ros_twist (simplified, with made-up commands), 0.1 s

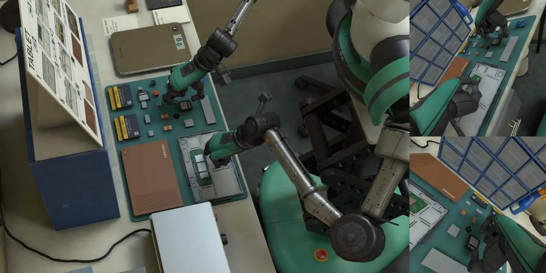R 479 -142 28, -1 0 -100, 100 8 -1, 22, tips 17 21 107, 17 72 108, 6 43 74, -10 40 66, -22 39 59. L 395 68 35, -13 6 -99, -89 43 14, 0, tips 32 -78 94, 29 -110 122, 5 -41 64, -10 -38 59, -22 -37 55. Base. Camera 604 914 1370, -10 -57 -82, -99 15 1

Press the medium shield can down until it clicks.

right_twist: {linear: {x: 0.000, y: 0.000, z: 0.000}, angular: {x: 0.00, y: 0.00, z: 0.00}}
right_gripper: {position: 0.022}
right_thumb: {thumb_x: 0.000, thumb_y: 0.000, thumb_z: 0.000}
right_index: {index_x: 0.000, index_y: 0.000, index_z: 0.000}
right_middle: {middle_x: 0.000, middle_y: 0.000, middle_z: 0.000}
right_ring: {ring_x: 0.000, ring_y: 0.000, ring_z: 0.000}
right_little: {little_x: 0.000, little_y: 0.000, little_z: 0.000}
left_twist: {linear: {x: 0.008, y: 0.001, z: -0.029}, angular: {x: 0.00, y: 0.00, z: 0.00}}
left_gripper: {position: 0.000}
left_thumb: {thumb_x: 0.000, thumb_y: 0.000, thumb_z: 0.000}
left_index: {index_x: 0.000, index_y: 0.000, index_z: 0.000}
left_middle: {middle_x: 0.000, middle_y: 0.000, middle_z: 0.000}
left_ring: {ring_x: 0.000, ring_y: 0.000, ring_z: 0.000}
left_little: {little_x: 0.000, little_y: 0.000, little_z: 0.000}
cmd_vel: {linear: {x: 0.000, y: 0.000}, angular: {z: 0.00}}
